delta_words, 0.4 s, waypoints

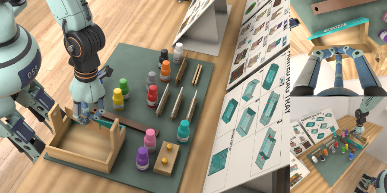R -150 712 606, -6 99 -10, 43 -7 -90, 3, tips 0 -10 146, 7 2 145, -9 6 147. Base. Camera 821, 1 72 70, 100 -2 0

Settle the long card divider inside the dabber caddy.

R down 17 tipaway 0 close 3t500503499i497500499m503497498 B500500500
